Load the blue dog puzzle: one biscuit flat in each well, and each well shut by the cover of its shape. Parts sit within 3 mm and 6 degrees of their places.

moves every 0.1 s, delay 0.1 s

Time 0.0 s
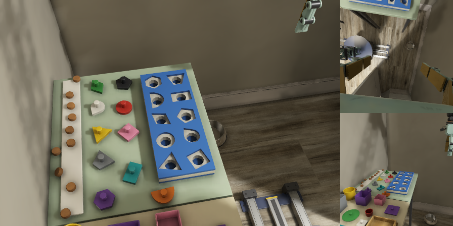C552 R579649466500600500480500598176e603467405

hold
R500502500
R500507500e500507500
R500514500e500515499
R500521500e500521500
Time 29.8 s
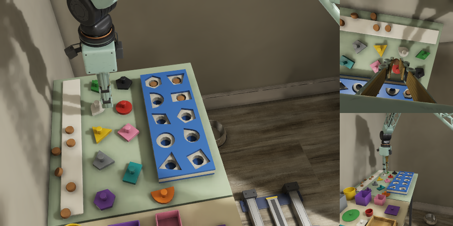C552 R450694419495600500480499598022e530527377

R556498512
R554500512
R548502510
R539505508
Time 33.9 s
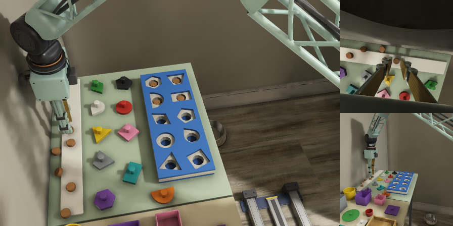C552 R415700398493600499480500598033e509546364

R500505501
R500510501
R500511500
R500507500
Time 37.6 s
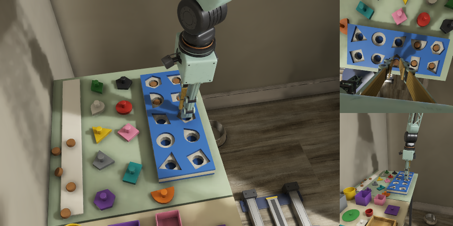C552 R505697411493600498480500598023e554508379

hold
R500504500
R500507500
R500507500
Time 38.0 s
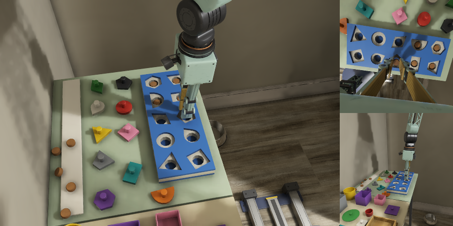C552 R505698411493600498479500598023e553509379

R501504500500500500511
hold
hold
hold
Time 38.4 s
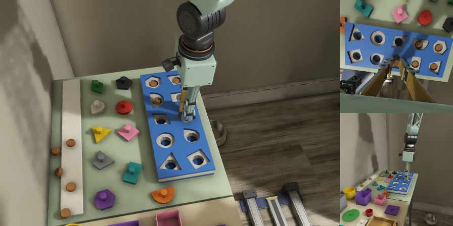C552 R505699411493600498479500598033e552509380

hold
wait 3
R495495499
R488490497
R473488493
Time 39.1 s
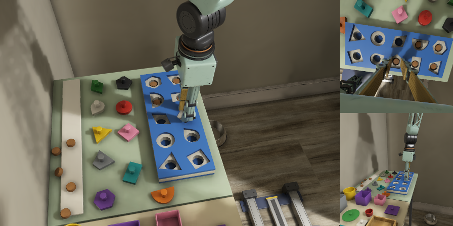C552 R504698410493600498479500598034e552509378

R458490489
R449494487
R448496487
R447498487
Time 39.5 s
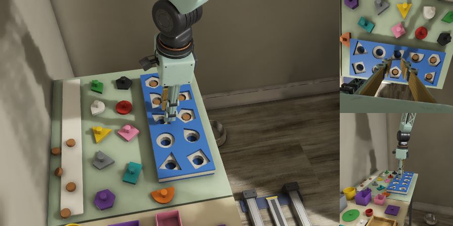C552 R486694406494600499480500598034e544511372

R447499486500500501500
R447500486
R447501486500500501500
R447502487
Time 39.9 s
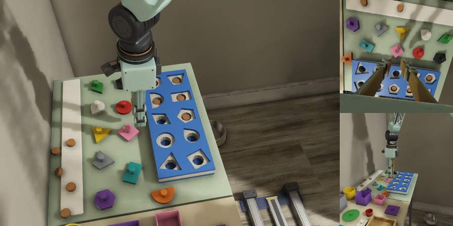C552 R464694399496600499479500598034e532518366

R446503487
R447503487
R447504486
R448505487
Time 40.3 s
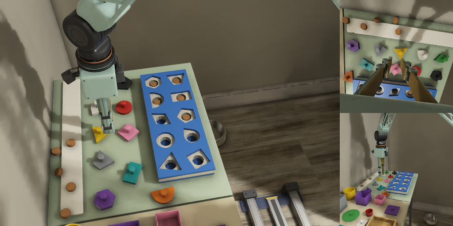C552 R442695393496600499480501598034e521528361

R449507487
R456509489500500502500
R464510491
R478510495
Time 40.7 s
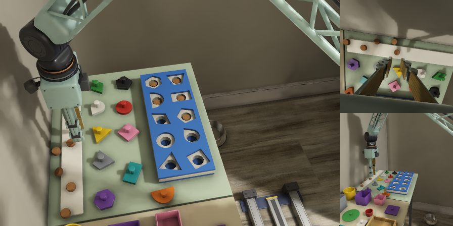C552 R422697387497600499480501598034e511540358

R489509498
R498506500
hold
R500500500
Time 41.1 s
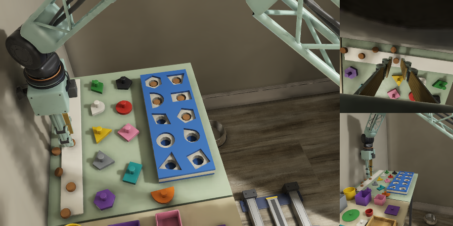C552 R418701387496600499480500598034e509542358

hold
R500501500
R501505500
R501510500
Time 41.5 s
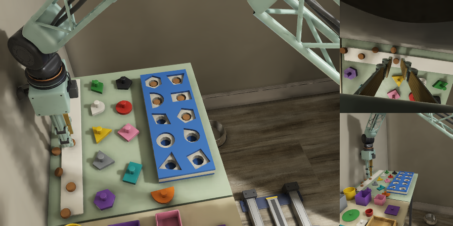C552 R418701387495600499480500598034e509542358

R500511500
R500507500
R500503500
R500502500
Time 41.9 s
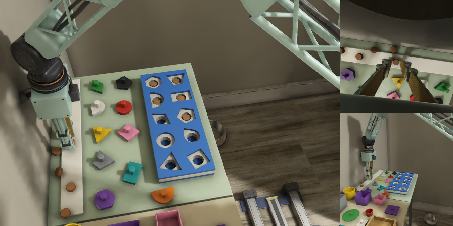C552 R418704386495600498480500598034e508544358

hold
R500500500501500500488
hold
hold
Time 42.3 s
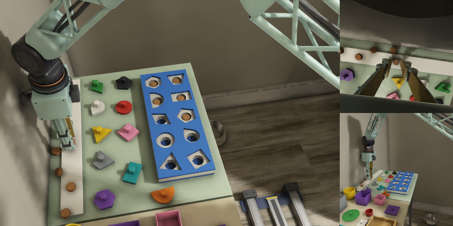C552 R418705386495600499480500598031e508544358

hold
hold
hold
R503492501
R509485503
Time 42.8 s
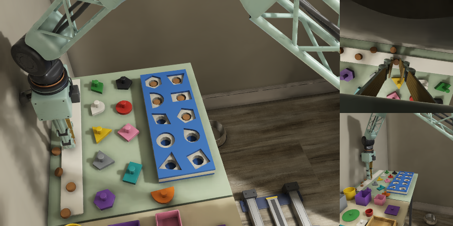C552 R418704387495600499480499598023e508543358

R525480507
R541483511
R551485514
R554488515
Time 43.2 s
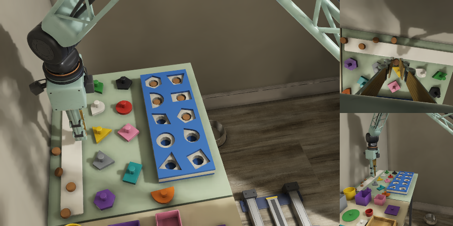C552 R433696391493600500480499598023e518531360

R555492515
R556494516
R556495516
R556497515
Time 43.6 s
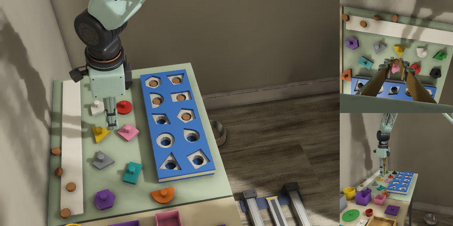C552 R456694398493600500480499598023e531519365

R555499515
R554501515
R548503514
R540506511
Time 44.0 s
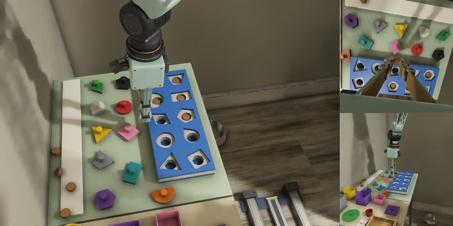C552 R478693404493600499479499598023e542512370

R525509507
R512509503
R503507501
hold
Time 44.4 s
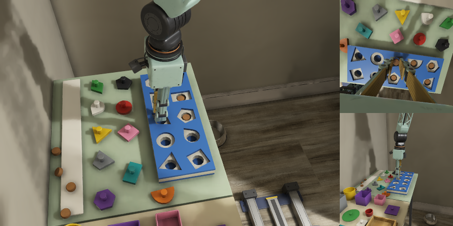C552 R485697406494600499479500598023e544513373

hold
hold
R500504500
R500507500
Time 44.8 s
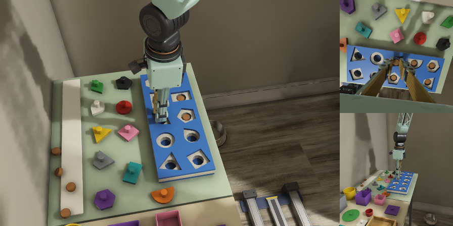C552 R485697406495600499480500598023e543513373

R500507500
R501504500500500500511
hold
R500501500
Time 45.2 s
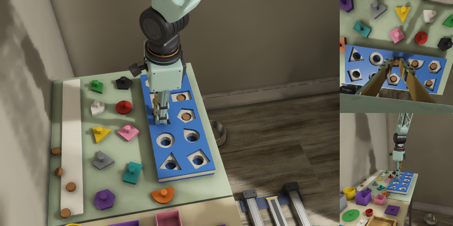C552 R485699407495600499480500598032e542514374

hold
hold
hold
R495494498
R488489496499500501500
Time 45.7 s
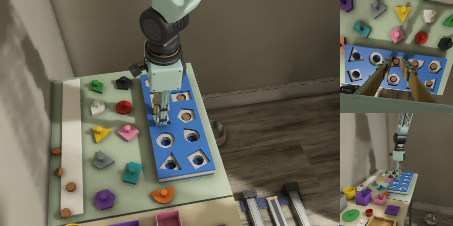C552 R485699406495600499480500598034e542514374

R473488491499500503500
R458492487499500504500
R450496483499500504500
R448498484499500505500
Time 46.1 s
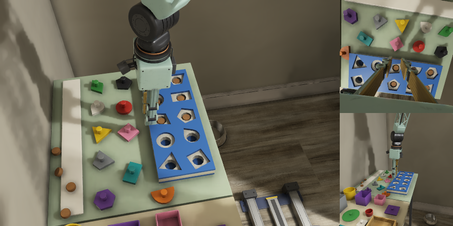C552 R472695402491600498480500598034e538515369

R447499483499500506500
R447500483499500506500
R447502483499500507500
R446503483499500507500
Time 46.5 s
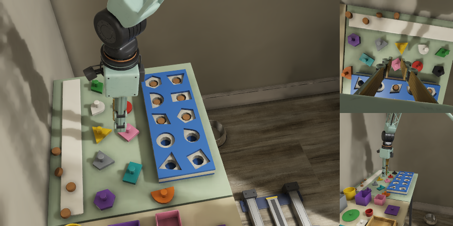C552 R450695394486599497480500598034e529521364

R447503484499500507500
R447505483499500507500
R447506483499500507500
R449508484499500507500
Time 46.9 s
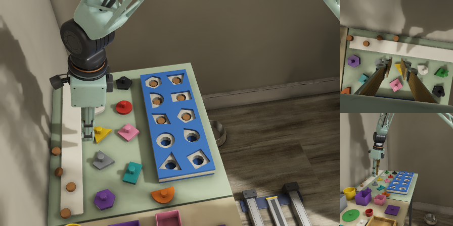C552 R428697387480598496480500598034e520529359

R455509486499500507500
R463510488499500507500
R477510493
R489509498
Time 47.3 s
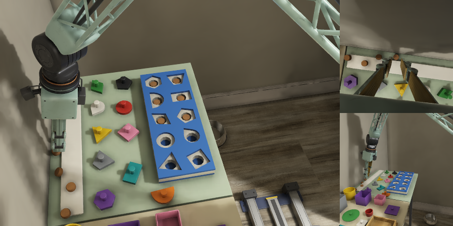C552 R411700381474596495480500598034e512537357

R497506500
hold
hold
R500499500
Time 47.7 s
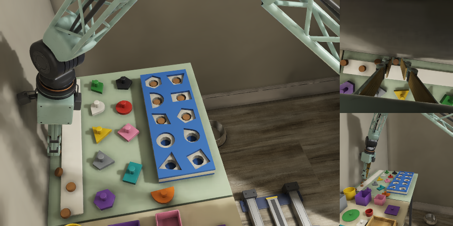C552 R410703380472596494480500598034e512538357

R500501500
R500505500
R500509500
R499510500
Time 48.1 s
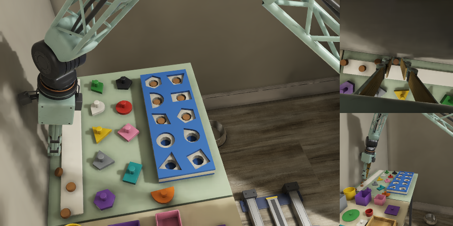C552 R410704380472596494480500598034e511539358

R500507500
R500504500
hold
hold
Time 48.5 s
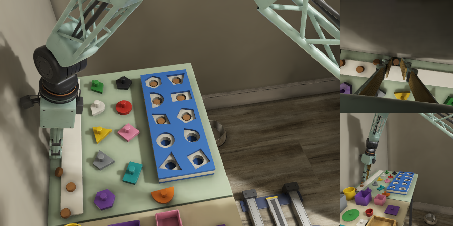C552 R410707380472596494480500598034e510540358

R500500500500500500488
hold
hold
hold
hold
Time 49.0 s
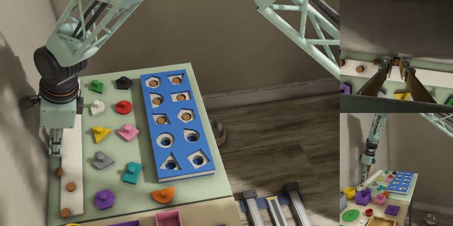C552 R410707380472596494480500598022e510540358

hold
R500490500
R504480500
R522475501500497500500
R541481503500494500500
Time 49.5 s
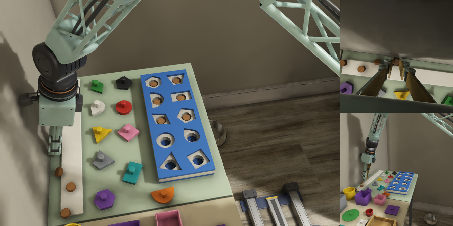C552 R411701380471596494479500598022e515534357

R554486504499493500500
R557490504499493499500
R558493504499493499500
R558495504499493498500
